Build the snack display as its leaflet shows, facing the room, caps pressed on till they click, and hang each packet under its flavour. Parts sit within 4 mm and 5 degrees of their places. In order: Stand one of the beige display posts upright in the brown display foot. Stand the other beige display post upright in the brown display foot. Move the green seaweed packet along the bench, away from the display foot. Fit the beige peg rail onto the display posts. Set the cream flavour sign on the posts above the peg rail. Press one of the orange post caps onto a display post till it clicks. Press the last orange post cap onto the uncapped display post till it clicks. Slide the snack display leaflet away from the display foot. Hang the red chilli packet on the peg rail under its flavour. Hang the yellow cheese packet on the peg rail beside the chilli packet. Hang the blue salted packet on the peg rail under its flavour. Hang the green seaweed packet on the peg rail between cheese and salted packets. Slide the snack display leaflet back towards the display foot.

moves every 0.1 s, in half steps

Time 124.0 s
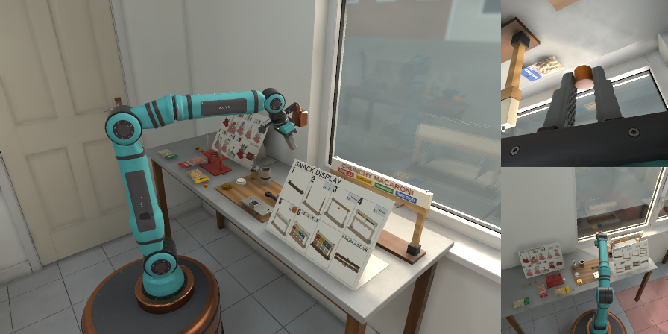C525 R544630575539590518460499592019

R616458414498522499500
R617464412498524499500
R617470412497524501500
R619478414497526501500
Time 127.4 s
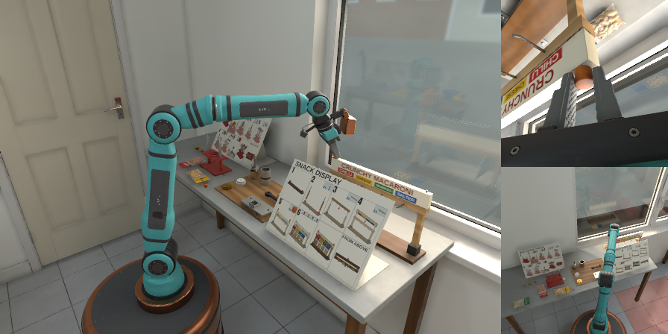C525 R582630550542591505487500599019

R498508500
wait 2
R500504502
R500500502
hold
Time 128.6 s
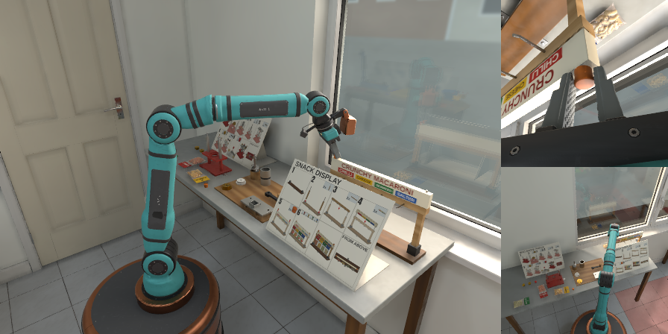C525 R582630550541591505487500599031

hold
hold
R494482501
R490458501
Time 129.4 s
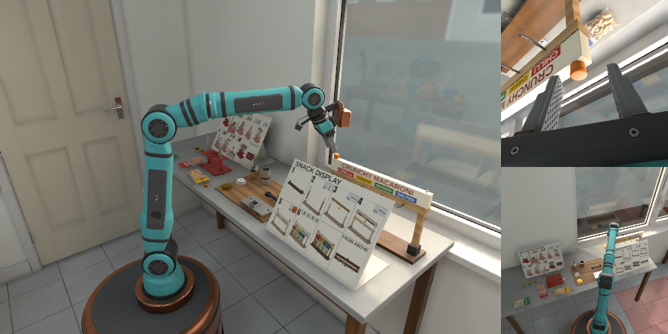C525 R575622552541591506484500599048

R364492553499480504500
R359506558499476504500
R357514557501476504500
R359522556501474504500
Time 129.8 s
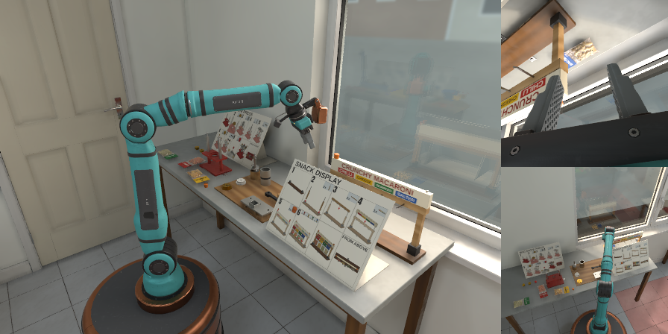C525 R554622561539592511473500596048

R359528556501476504500
R360534556501474503500
R361538556501476503500
R360542554501474503500
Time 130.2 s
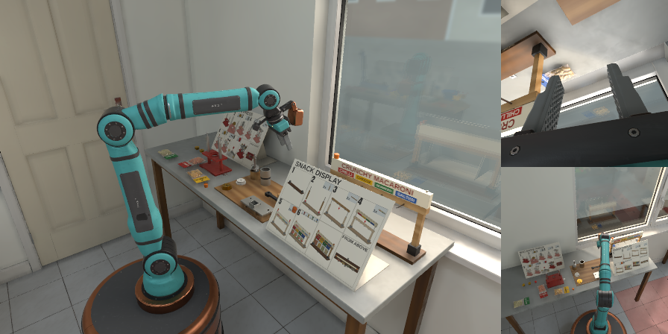C525 R532628570536592516460500592048

R360544555499476502500
R363548555499476502500
R364550553500476500500
R365552553502476501500
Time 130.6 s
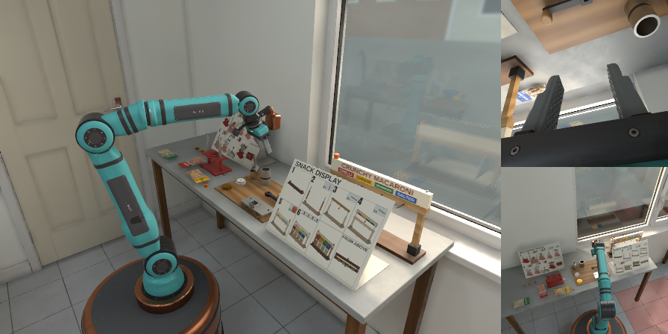C525 R510635579533592520448500586048

R366554552502476501500
R368554553502476501500
R369556552503476499500
R368556554503478500500
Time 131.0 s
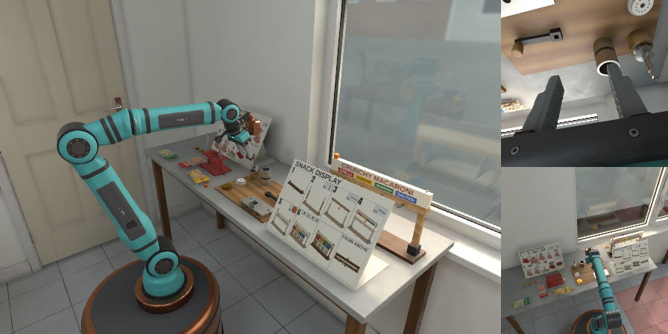C525 R490644587531592524438500578048

R368558554503478500500
R368558554503478500500
R368560554503478500500
R368560554503478500500
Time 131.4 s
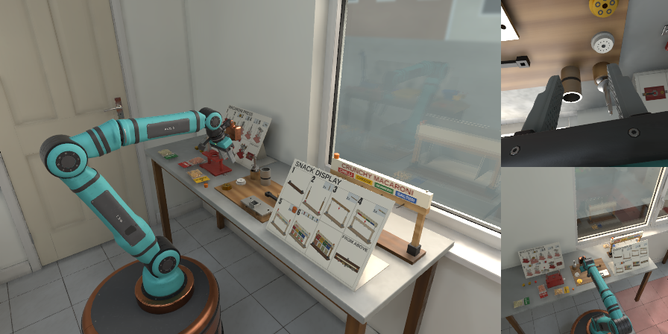C525 R469653595529592528429500571048

R370562556503478500500
R371562555504478499500
R375566555503478500500
R379570552503476500500
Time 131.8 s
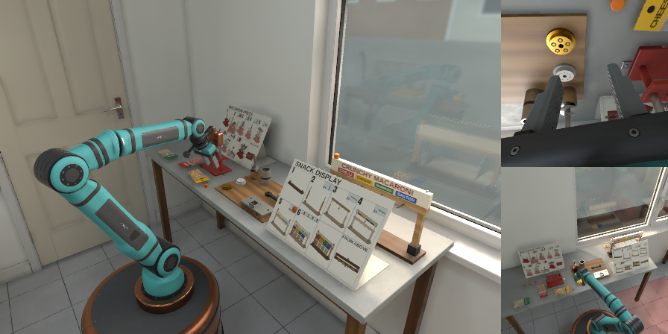C525 R449663604526591532421501562048

R403578545503478500500
R441588538
R476586529
R496576519
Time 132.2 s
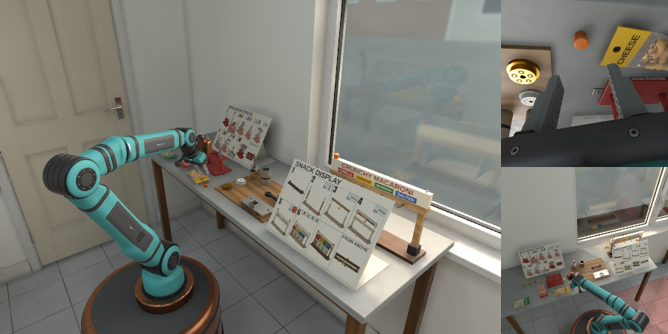C525 R438676610524591535416501554048

R501556513
R502532506
hold
hold
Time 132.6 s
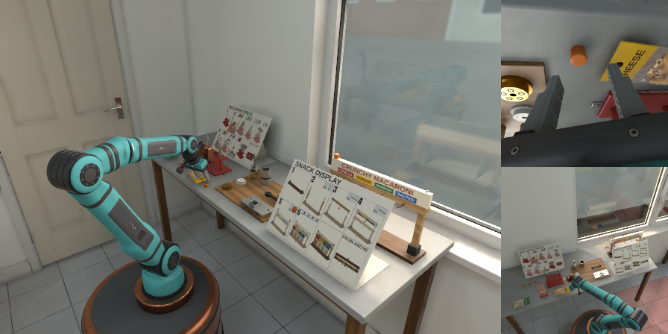C525 R438684612523591536416500554048

hold
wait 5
R506514501
R510528501
R511540502
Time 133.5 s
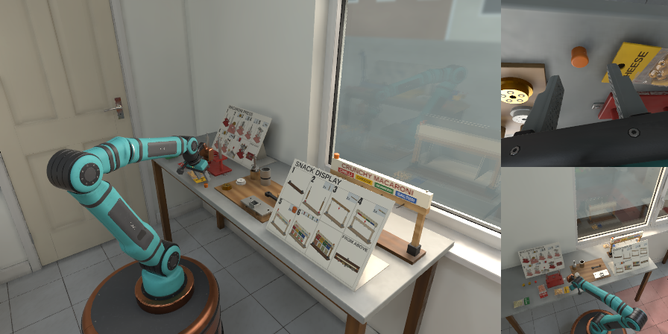C525 R439685612523591536416500554048

R508544505
R504540507
R503534505
R500522504
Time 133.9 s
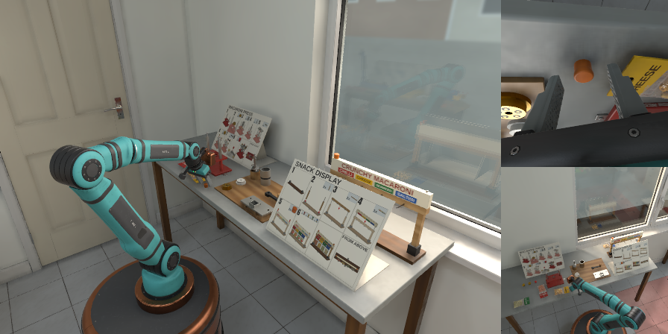C525 R440692613523591536416500554048

hold
hold
hold
hold
R500498500500498500460
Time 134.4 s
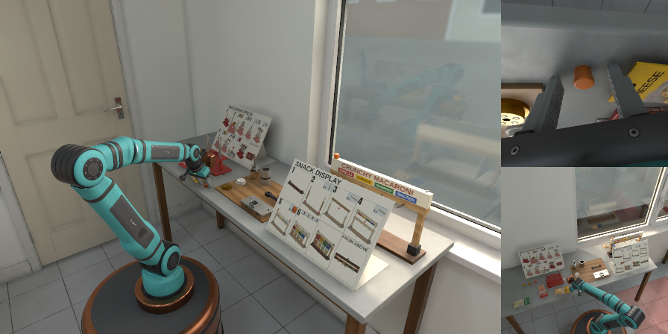C525 R440694613523591536416500554048

R500498500500498500460
R500498500500500500460
R498498501500500500480
hold
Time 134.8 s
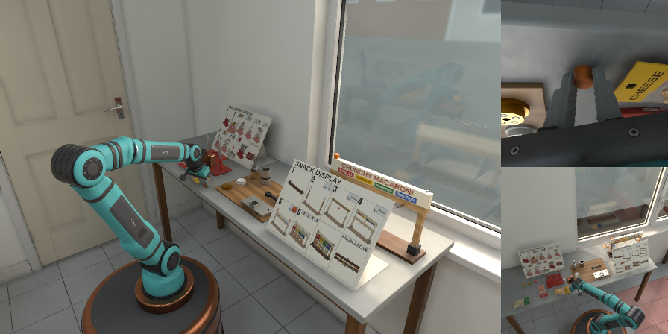C525 R440693613523591536416500554019

hold
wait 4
R502484496
R506456491
R521426473500504500500
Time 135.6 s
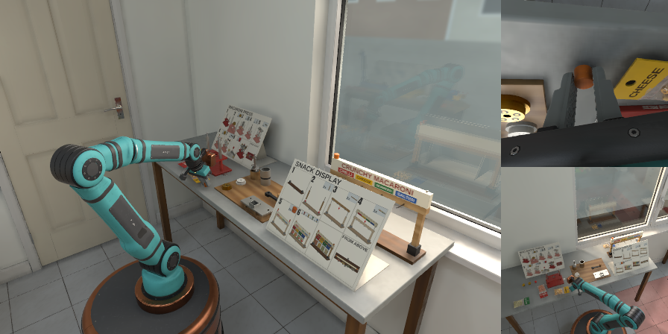C525 R441691613522591536415500553019

R542406447498510501500
R563400424498514501500
R575406410497516499500
R580414404497518499500
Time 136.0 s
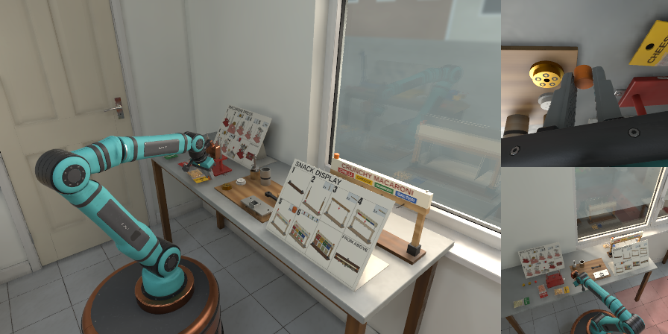C525 R449677603523591535419499558019

R583420404497518500500
R585426404497518500500
R588430405497518500500
R589432406497518500500
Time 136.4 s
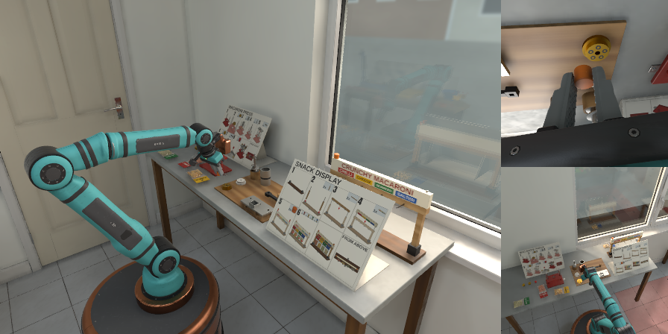C525 R462665588526591532424499565019

R592434405496518501500
R594434404496518501500
R600434402496520501500
R606434400499522501500
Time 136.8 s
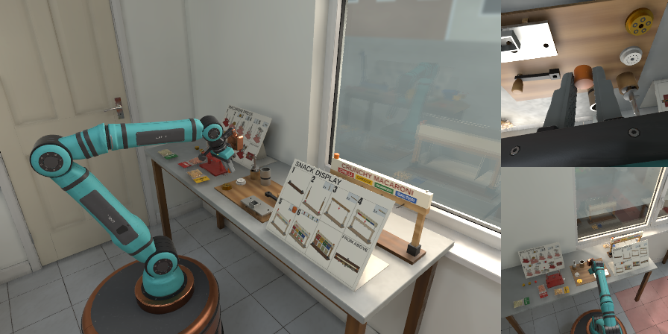C525 R476654573528592529431498572019

R612434397499522501500
R615436396499524501500
R618436395497524500500
R619438398497524500500
